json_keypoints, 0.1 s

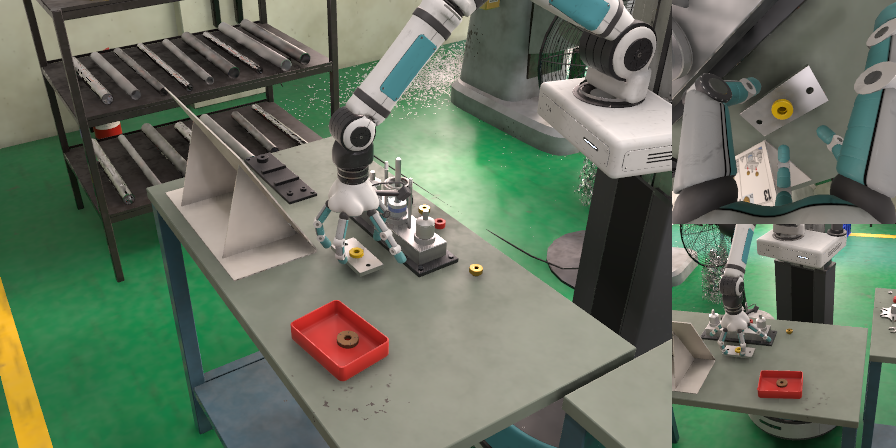R 643 107 53, 0 0 -100, 95 31 0, 93, tips 0 -55 147, 113 -37 129, 31 44 147, -32 44 147, -112 -36 130. Base. Camera 906 1274 857, -16 -83 -54, -98 21 -3
{"arm": {"points": [642.9, 107.4, 172.5, 589.7, 89.9, 52.4, 696.9, 125.0, 52.7], "thumb": [0.0, -54.6, 146.7], "index": [112.8, -36.6, 129.2], "middle": [31.5, 44.2, 146.6], "ring": [-32.2, 43.8, 146.5], "little": [-112.2, -36.3, 129.6]}, "base": [0.0, 0.0, 0.000]}

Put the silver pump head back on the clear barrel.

{"arm": {"points": [642.4, 107.8, 164.5, 592.7, 91.4, 44.4, 692.9, 124.2, 44.7], "thumb": [0.0, -49.6, 146.7], "index": [112.8, -36.4, 129.8], "middle": [28.5, 39.2, 146.5], "ring": [-29.2, 39.8, 146.5], "little": [-112.6, -36.2, 129.2]}}
